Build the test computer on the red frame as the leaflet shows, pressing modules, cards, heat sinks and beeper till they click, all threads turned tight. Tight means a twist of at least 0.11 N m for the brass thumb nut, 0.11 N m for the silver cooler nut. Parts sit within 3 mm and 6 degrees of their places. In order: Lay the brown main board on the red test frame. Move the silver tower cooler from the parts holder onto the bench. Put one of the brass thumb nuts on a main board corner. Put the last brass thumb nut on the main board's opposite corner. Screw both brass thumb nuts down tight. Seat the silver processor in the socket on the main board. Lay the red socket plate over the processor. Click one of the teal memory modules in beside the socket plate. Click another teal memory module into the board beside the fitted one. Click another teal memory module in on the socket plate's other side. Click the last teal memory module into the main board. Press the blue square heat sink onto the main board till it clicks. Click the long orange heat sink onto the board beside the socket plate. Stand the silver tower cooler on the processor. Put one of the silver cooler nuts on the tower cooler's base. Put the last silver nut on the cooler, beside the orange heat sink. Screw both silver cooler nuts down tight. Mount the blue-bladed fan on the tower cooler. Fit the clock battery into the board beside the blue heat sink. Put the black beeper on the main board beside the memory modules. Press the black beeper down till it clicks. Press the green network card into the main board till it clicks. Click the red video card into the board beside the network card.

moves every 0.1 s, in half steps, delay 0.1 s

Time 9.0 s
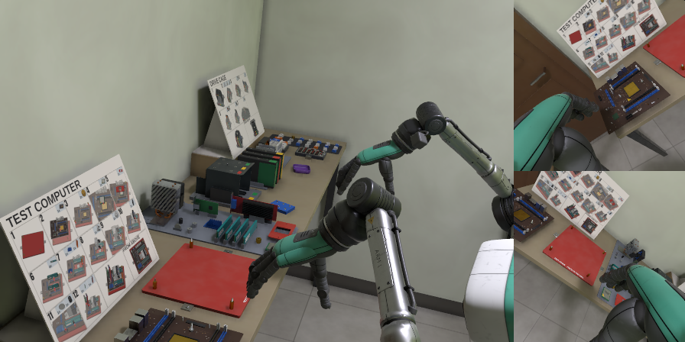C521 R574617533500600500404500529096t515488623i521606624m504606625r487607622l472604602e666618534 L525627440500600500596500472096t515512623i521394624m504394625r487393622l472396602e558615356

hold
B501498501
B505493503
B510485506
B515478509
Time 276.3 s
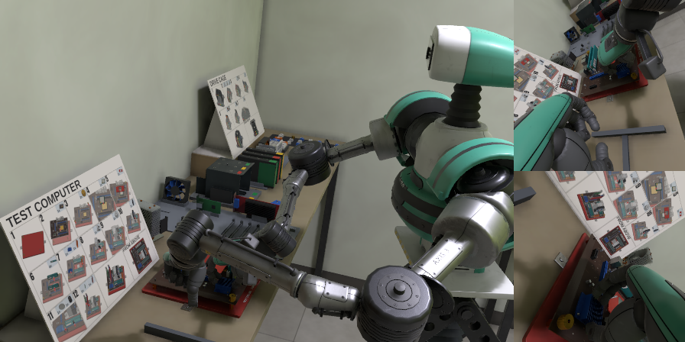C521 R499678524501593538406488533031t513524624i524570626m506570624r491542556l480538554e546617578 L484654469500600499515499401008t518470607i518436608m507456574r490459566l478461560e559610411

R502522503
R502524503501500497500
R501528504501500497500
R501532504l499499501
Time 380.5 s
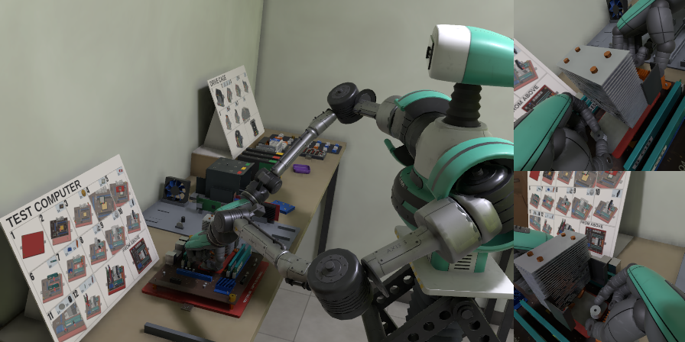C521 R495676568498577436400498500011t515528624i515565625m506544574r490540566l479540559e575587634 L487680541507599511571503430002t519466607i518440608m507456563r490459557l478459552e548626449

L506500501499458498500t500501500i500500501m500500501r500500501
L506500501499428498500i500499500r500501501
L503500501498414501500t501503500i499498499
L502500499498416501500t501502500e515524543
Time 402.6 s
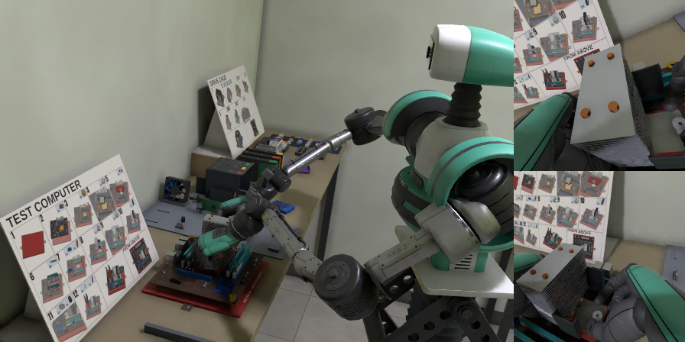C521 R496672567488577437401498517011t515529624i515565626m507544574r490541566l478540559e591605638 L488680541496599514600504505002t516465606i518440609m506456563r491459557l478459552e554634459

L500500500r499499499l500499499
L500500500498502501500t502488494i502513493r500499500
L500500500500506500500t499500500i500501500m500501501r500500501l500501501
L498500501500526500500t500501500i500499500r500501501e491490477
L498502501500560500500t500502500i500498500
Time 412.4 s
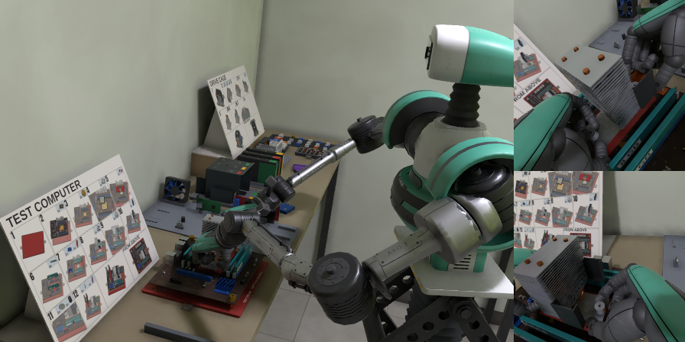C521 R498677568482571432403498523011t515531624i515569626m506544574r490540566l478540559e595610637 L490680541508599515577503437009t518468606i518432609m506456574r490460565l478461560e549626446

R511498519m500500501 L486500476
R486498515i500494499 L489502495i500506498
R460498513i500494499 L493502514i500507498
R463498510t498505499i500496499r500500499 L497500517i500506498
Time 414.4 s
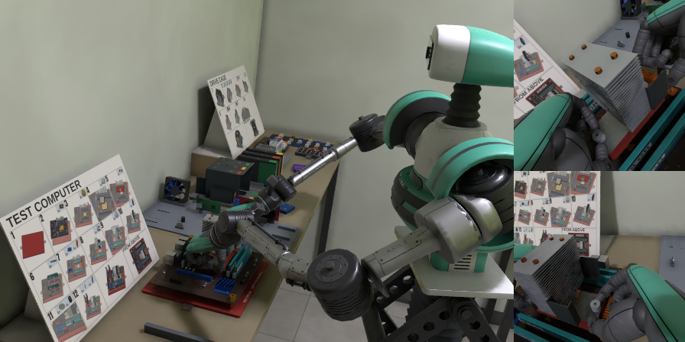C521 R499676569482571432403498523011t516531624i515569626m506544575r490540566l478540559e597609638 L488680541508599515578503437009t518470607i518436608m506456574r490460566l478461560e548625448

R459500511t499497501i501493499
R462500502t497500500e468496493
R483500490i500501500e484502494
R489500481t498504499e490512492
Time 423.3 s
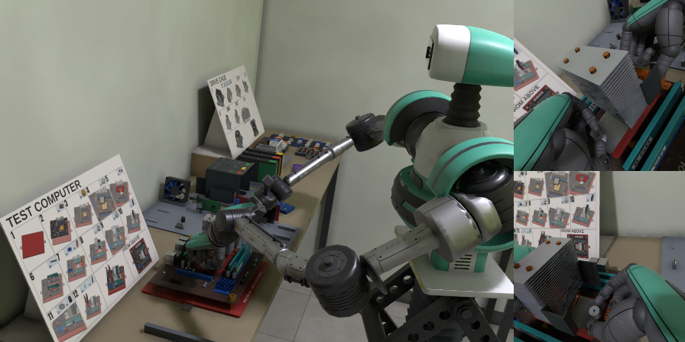C521 R495677568482571432403498523010t515529624i515564625m506543575r490540566l478540559e593609637 L488680541507599511571503430002t517465606i518440608m506456563r490458557l478459551e547624448

hold
Lt503482489i504519488
L503500501500496500500t501493496i501508496l500500501
L503500501499490498500t500501500i500499500m500501501r500501501l500501501
L504502499499462498500
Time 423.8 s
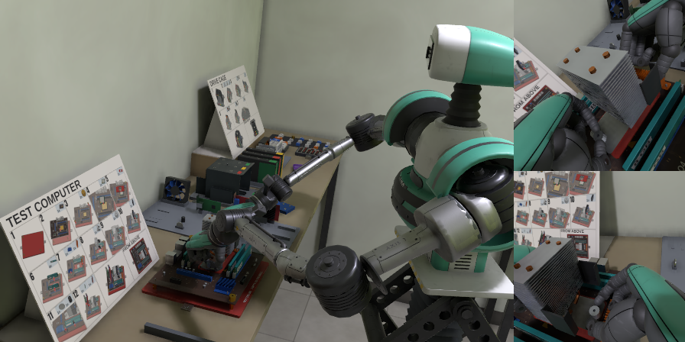C521 R495677568482571432403498523010t515529624i515564625m506543575r490540566l478540559e593609637 L488680541507599511575502434004t517466606i518439608m506456563r490459557l478459552e547624448

L504502499500430500500t500502501i500498500
L502500499500414500500t500502501e516530528
L502498499501414502500t500502500
L500498500499432503500t500500499
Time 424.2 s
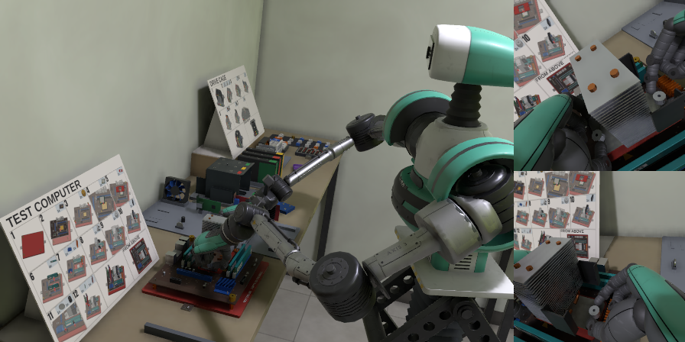C521 R496677568482571432403498523010t515529624i515564625m506543575r490540566l478540559e593609637 L488680541500599514598503480006t517468607i518437609m506456563r490459557l478459552e551630453

L500498500498454501500
L500498500498476501500
hold
hold
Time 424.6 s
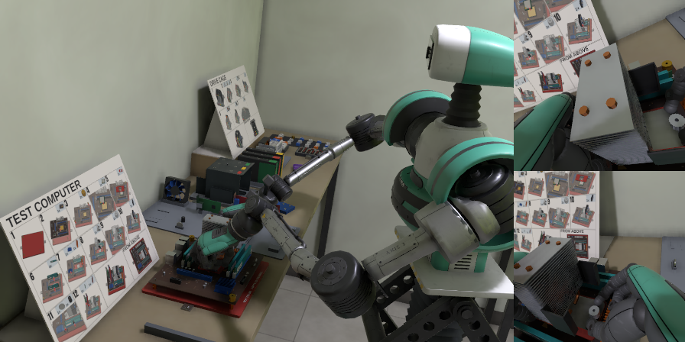C521 R495677568482571432403498523010t515529624i515564625m506543575r490540566l478540559e593609637 L488680542496599513600503501006t517468606i518437609m506456563r490459557l478459552e552631458

L500500500500498500500t500498500i500503499m500500510r500501509l501502508
Lt501496500i501506499m500500511
Li501503500
L502498499t501498499i501504498r500499501
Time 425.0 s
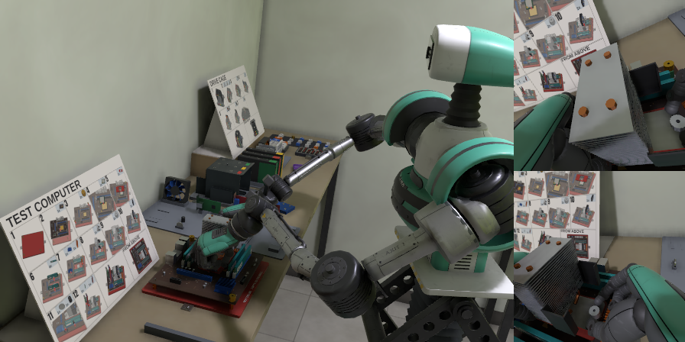C521 R495677568482571432403498523010t515529624i515564625m506543575r490540566l478540559e593609637 L488680541496599513600503502003t517466606i518439609m506457574r490460566l478461560e552631458

Lt502489494i502512493m500500498r500499498l501499498
Lt503481488i504519486m500500497r500500497
L500500500500504500500t503478486i505522484m500500497r500500497l501500497
L500500500500530500500m500500497r500500497l501500497
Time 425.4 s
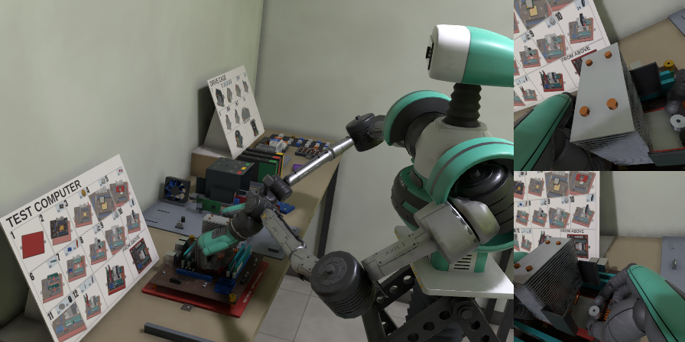C521 R495677568482571432403498523010t515529624i515564625m506543575r490540566l478540559e593609637 L488680541497599513600503501002t518465606i518439608m506456571r490460563l479461557e552631458

L497500499500562500500m500500497r500500497e487478456
L497500499500578500500i505523484m500500497r500500497l500500498
L498500501500580500500m500500497r500500497l500500498
L498500501500570500500
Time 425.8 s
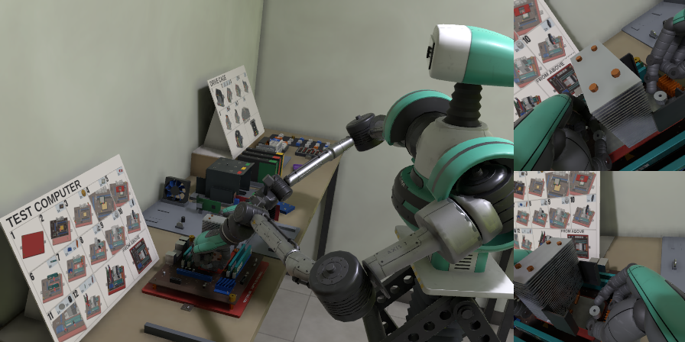C521 R495677568482571432403498523010t515529624i515564625m506543575r490540566l478540559e593609637 L488680541504599512587502452002t518465606i518439608m506456567r490460560l479461554e549626449

L500500500500556500500t502478485m500500497r500499497l500499498
L500500500501534502500
hold
Lm500499498r499499499l500499499
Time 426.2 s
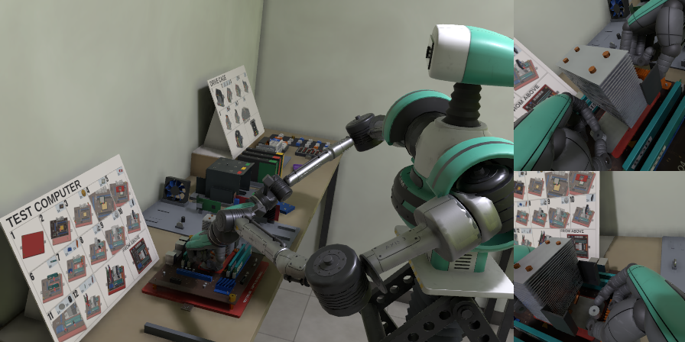C521 R495677568482571432403498523010t515529624i515564625m506543575r490540566l478540559e593609637 L488680541507599511571503430002t518465606i518439608m506456564r490459557l478459552e547623448

hold
Lt502482489i504519488r500499499
L501500502500496500500t500493496i501508496m500500501
L501500502499490498500t500501500i501500500m500501501r501501500l500501501
L503502501499464498500i500499500m500501501
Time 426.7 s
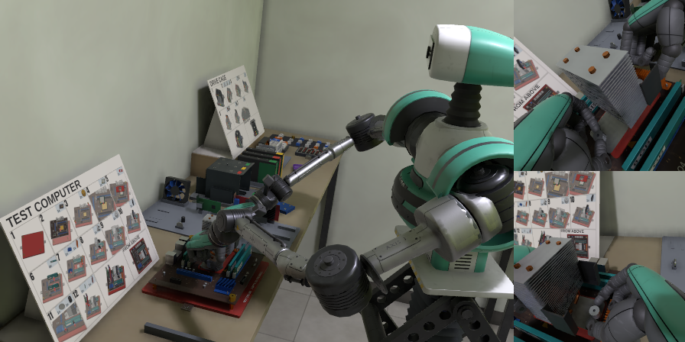C521 R495677568482571432403498523010t515529624i515564625m506543575r490540566l478540559e593609637 L488680541507599511574502432003t517465606i518439609m506456564r490458556l478459552e547624448

L504500499500432500500t501502500i500498500
L503500498501416502500i500498500e516528523
L502498499501414502500
L500498500501432502500
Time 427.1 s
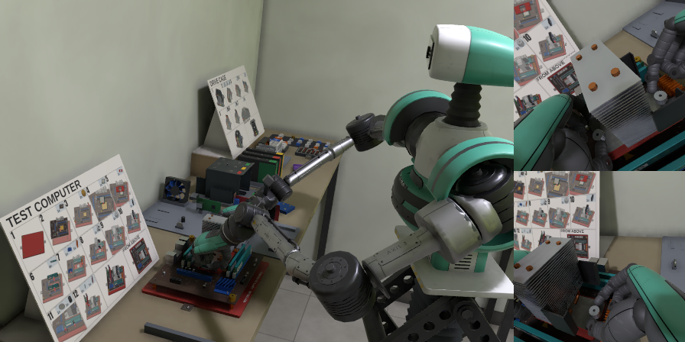C521 R496677568482571432403498523010t515529624i515564625m506543575r490540566l478540559e593609637 L488680541500599514598503481005t518467606i518436609m506456564r491459557l478460552e550629453

L501498502498456501500m500500501r500500501
L500498500498478501500
hold
L499500498500498500500m500500502r499500502l501500501
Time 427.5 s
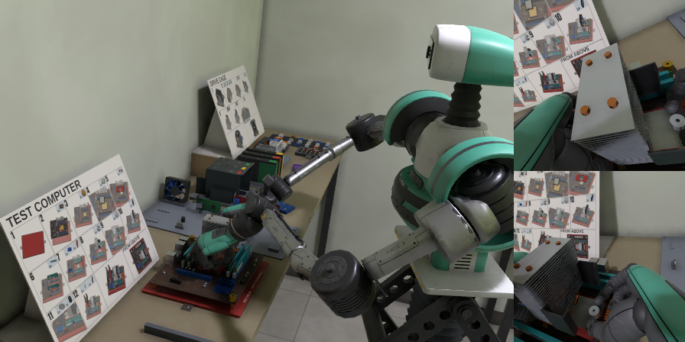C521 R495677568482571432403498523010t515529624i515564625m506543575r490540566l478540559e593609637 L488680541496599514600504502006t519468606i518436609m506456565r491459558l478460552e551631458

hold
Lt499498500i500503499m500500509r499501508l501501507
Lt499501500i500506499
hold
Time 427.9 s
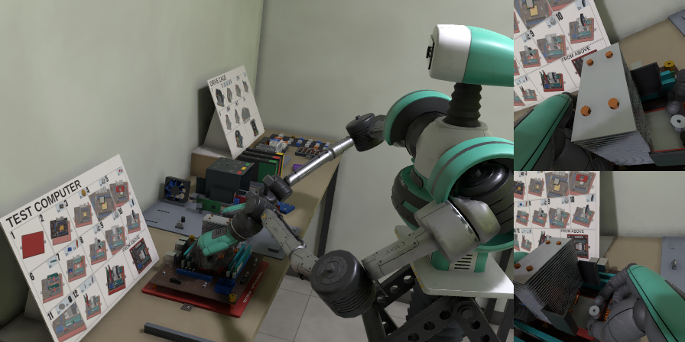C521 R495677568482571432403498523010t515529624i515564625m506543575r490540566l478540559e593609637 L488680541496599514600503502005t518467606i518439608m506457573r490460565l479461558e551631458

Lt500498499i500503498
Lt501487494i502510493m500500498r500499498l500500498
Lt502479489i504518488m500500497r500500497
L501498502500504500500t503477486i505520486m500500497l501500497
L500500500500530500500i505521486m500500497r500500497l501499497
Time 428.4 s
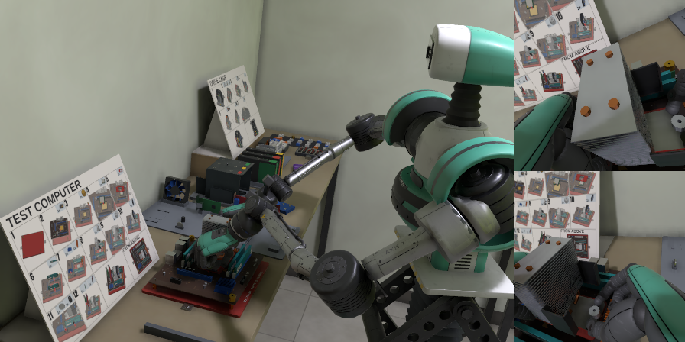C521 R495677568482571432403498523010t515529624i515564625m506543575r490540566l478540559e593609637 L488680541496599514600503502003t518466606i518440607m506457572r490460564l479461558e551631458

L498500501499562498500i505522485m500500497r500500497e488480457
L498500501499578498500m500500497r500500497l500500498
L498500501500580500500m500500497r500499497l500500498
L499502503500570500500
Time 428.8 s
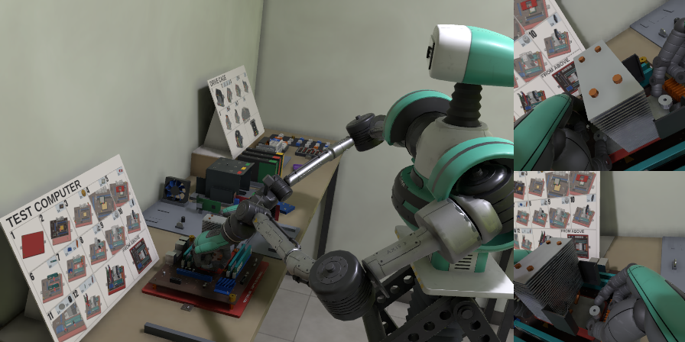C521 R495677568482571432403498523010t515529624i515564625m506543575r490540566l478540559e593609637 L488680541504599513591502458002t518466606i518440608m506456568r490460560l479460555e548626449

L501500502500556500500t502477485m500500497r500499497l500499498
L501500502500534500500e489482495
Lm500500497r500499498l500499498
L503500501500502500500
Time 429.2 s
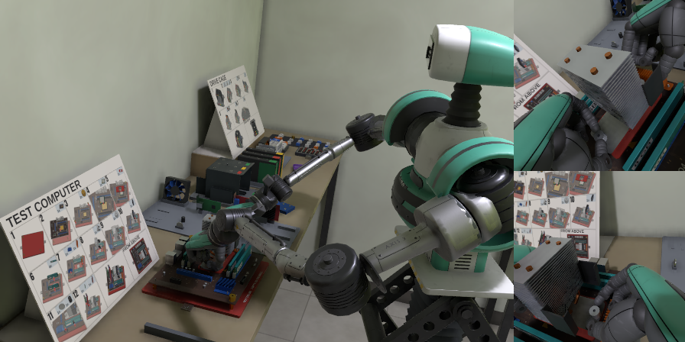C521 R495677568482571432403498523010t515529624i515564625m506543575r490540566l478540559e593609637 L487680541507599511571502430002t518465606i518440608m506456565r490459557l478459552e546622448

hold
Lt502481488i504519488m500499499r500499499
L503500501500496500500t501492496i502508496m500499500r500499500
L503500501500490500500t500501500i500499500m500500501r500501500
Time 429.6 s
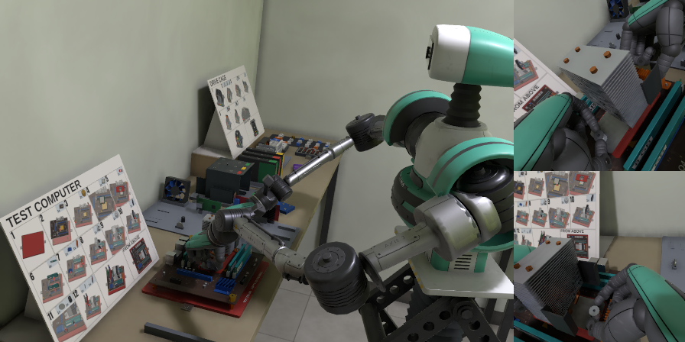C521 R495677568482571432403498523010t515529624i515564625m506543575r490540566l478540559e593609637 L487680541507599511573503431003t518465606i518440608m506456563r490458556l478459551e546622448

L503502501499462498500
L504502499499432498500t500503500i499498500
L503500501501416502500
L500498500499414503500t500501500
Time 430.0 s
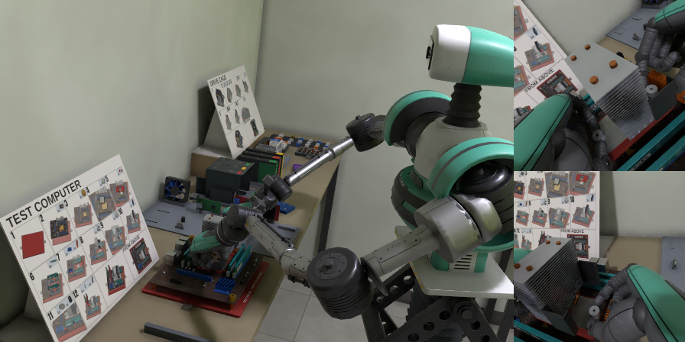C521 R496677568482571432403498523010t515529624i515564625m506543575r490540566l478540559e593609637 L488680541502599514596502473006t518468606i518437608m506456564r490459556l478459551e549627451

L500498500499432503500
L500498500498454501500r500500501l500500501
L500498500498474501500m500501504r500500503l500500503
Lm500500506r500501503l500501503
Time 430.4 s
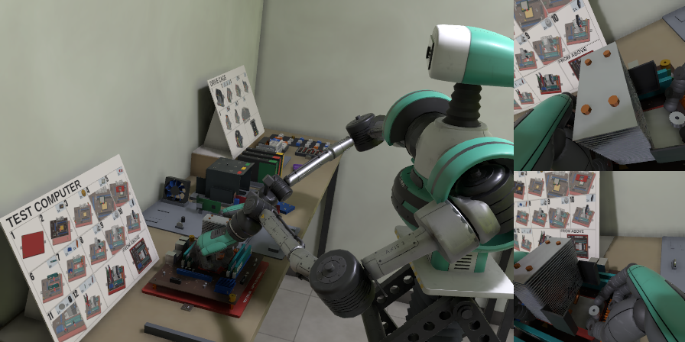C521 R495677568482571432403498523010t515529624i515564625m506543575r490540566l478540559e593609637 L488680541497599513600503502006t518468606i518437608m506457565r490459558l478459552e551630458

Lm500500505
Lr500500502l500500502
Lt500498500i501503499m500500505r500500507l501501506
Lt500495500i501506500l501501505
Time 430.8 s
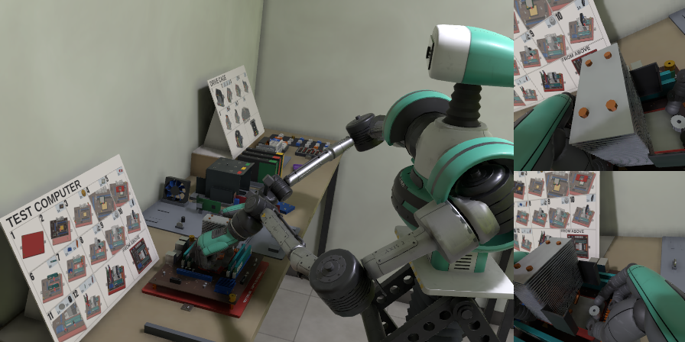C521 R495677568482571432403498523010t515529624i515564625m506543575r490540566l478540559e593609637 L488680541496599513600503503005t518467607i518439608m507457572r490460564l478460558e551631458

Lt500497500
Lt500498498i500503498r500500501
Lt501488493i502511492m500500498r500499498l500500498
Lt502480487i504518486m500500497r500500497
L500500500500504500500t503477485i505520485m500500497r500500497l501500497
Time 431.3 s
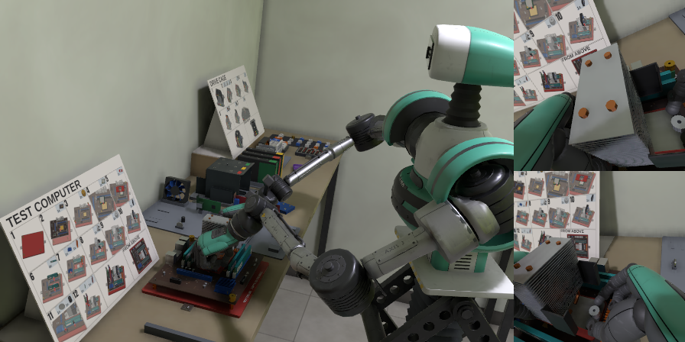C521 R495677568482571432403498523010t515529624i515564625m506543575r490540566l478540559e593609637 L488680541496599513600503502003t518466606i518440608m507457572r490460564l479461558e551631458

L500500500500532500500t503477485i505522485m500500497r500500497e494488473
L498500501500564500500m500500497r500500497l501499498
L498500501502578499500t502477485m500500497r500500497l500500498
R500500500 L498500501502580499500m500500497r500500497l500500498
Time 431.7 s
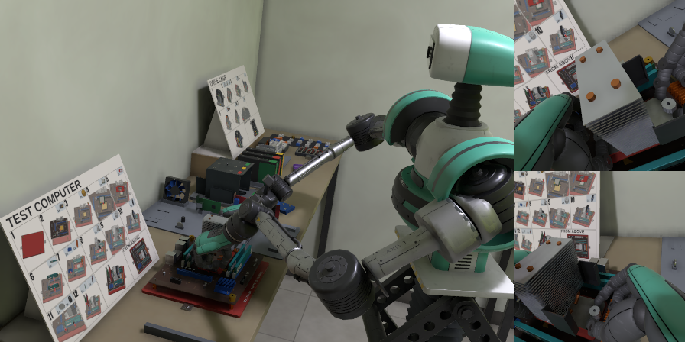C521 R495677568482571432403498523010t515529624i515564625m506543575r490540566l478540559e593609637 L488680541502599513593503465002t519466606i518440608m507457569r490460561l479460555e549627451

L499500503500570500500
L501500502500556500500m500500497r500499497l500499498e483472490
L501500502500534500500
Li505522484m500500497l500499498
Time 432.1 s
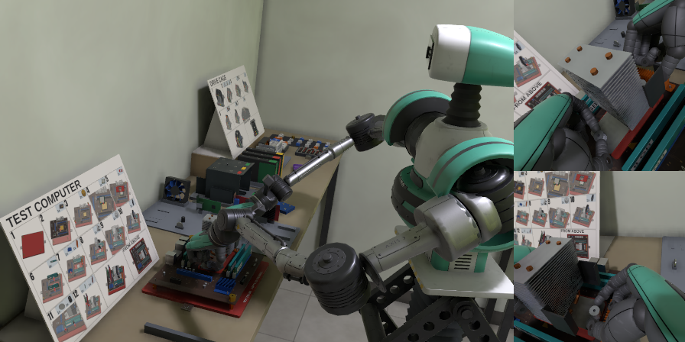C521 R495677568482571432403498523010t515529624i515564625m506543575r490540566l478540559e593609637 L487680541507599511571502430002t519466607i518440608m507456565r491459558l479459553e546622448

Lm500499498r499499499
hold
Lt501481488i504519488l500499499
L503500501500496500500t500492496i501508496l500499500
L503500501500490500500t500501500i500499500m500501501r501501500l500500501
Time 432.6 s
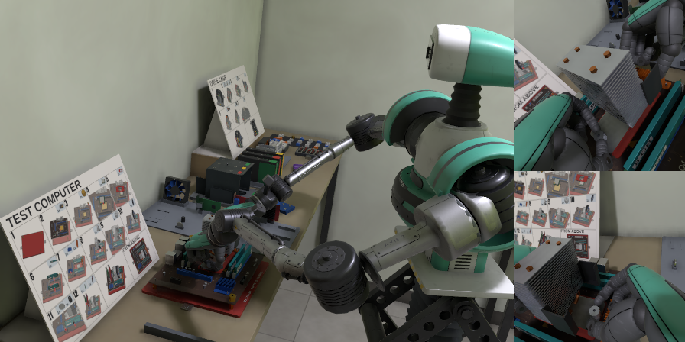C521 R495677568482571432403498523010t515529624i515564625m506543575r490540566l478540559e593609637 L487680541507599511572503430003t519466607i518440608m507456563r490458557l478458551e546622448

L504502499499462498500l500501501
L504500499499432498500t500502500i500498500
L503500501500416500500t500502501
L500498500499414503500t500502500i500499500
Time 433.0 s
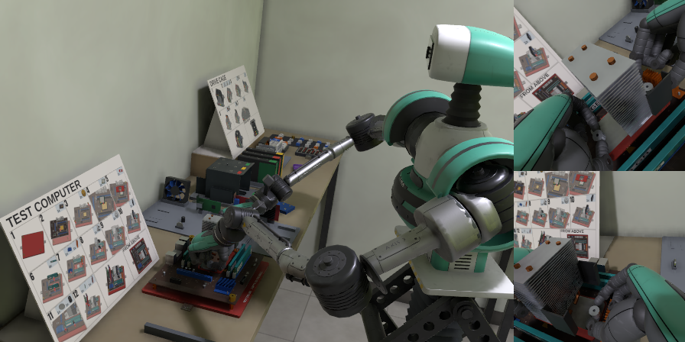C521 R496677568482571432403498523010t515529624i515564625m506543575r490540566l478540559e593609637 L488680541504599513591502458005t519467607i518438609m507457564r491459557l478459552e549626451

L500498500499432503500t500501500
L499498498499454503500
L499500498498476501500m500500502r500500502l501500501
L499498498498490501500t499500500m500500506r500502503l501502503
